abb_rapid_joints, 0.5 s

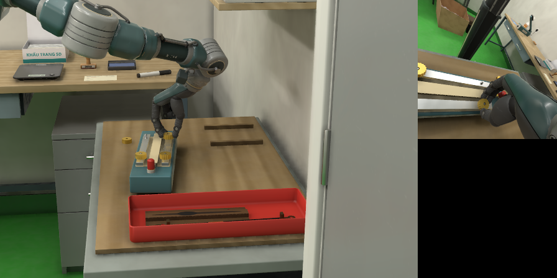R joints 66 35 -86 68 108 -90 -118, 495 -148 82, 0 0 -100, -84 54 0, 15, tips 12 31 124, 25 62 126, 7 61 126, -9 40 61, -20 39 55. Torso joints 792. Base. Camera 414 -1785 623, 10 94 -32, 99 -11 0
MoveAbsJ [65.5,35.2,-85.5,68.0,108.2,-90.1,-118.1], vmax, fine, tool0;
g_MoveTo 15.2;
Set_thumb [12.1,30.9,124.4];
Set_index [24.5,61.6,125.8];
Set_middle [7.0,60.7,125.5];
Set_ring [-9.4,40.3,60.8];
Set_little [-20.5,39.2,54.9];
Set_torso [792.2];
Set_base [0.0,0.0,0.0];

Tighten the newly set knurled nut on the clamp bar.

MoveAbsJ [58.4,52.9,-81.8,89.7,105.1,-52.1,-65.9], vmax, fine, tool0;
g_MoveTo 0.4;
Set_thumb [19.4,59.0,113.4];
Set_index [20.9,46.1,120.4];
Set_middle [5.9,47.6,119.6];
Set_ring [-9.5,41.4,57.1];
Set_little [-20.6,39.5,52.3];
Set_base [0.0,0.1,0.0];
